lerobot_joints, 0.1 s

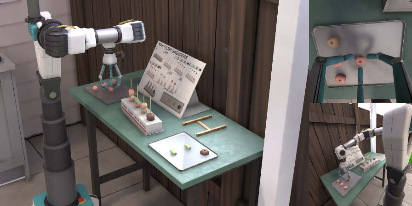R joints 87 -7 -111 80 -90 70 19, 380 212 34, 0 0 -100, -36 -93 0, 39, tips 0 -27 199, 22 13 200, -23 13 199. Torso joints 471. Base. Camera -357 -2137 1156, 35 82 -45, 92 -40 -1
{"j1.pos": 87.1, "j2.pos": -7.4, "j3.pos": -110.5, "j4.pos": 79.9, "j5.pos": -89.7, "j6.pos": 69.7, "j7.pos": 18.6, "grip.pos": 23, "thumb_x.pos": 0.0, "thumb_y.pos": -26.6, "thumb_z.pos": 199.4, "index_x.pos": 22.3, "index_y.pos": 13.0, "index_z.pos": 199.7, "middle_x.pos": -22.6, "middle_y.pos": 12.6, "middle_z.pos": 199.2, "t1.pos": 471.3, "forward.pos": 0.0, "left.pos": 0.0, "turn_left.pos": 0.0}

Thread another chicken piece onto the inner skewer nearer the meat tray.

{"j1.pos": 85.7, "j2.pos": -7.7, "j3.pos": -111.5, "j4.pos": 79.0, "j5.pos": -90.7, "j6.pos": 68.6, "j7.pos": 18.5, "grip.pos": 23, "thumb_x.pos": 0.0, "thumb_y.pos": -26.7, "thumb_z.pos": 199.4, "index_x.pos": 22.4, "index_y.pos": 13.0, "index_z.pos": 199.7, "middle_x.pos": -22.6, "middle_y.pos": 12.7, "middle_z.pos": 199.1, "t1.pos": 471.4, "forward.pos": 0.0, "left.pos": 0.0, "turn_left.pos": 0.0}
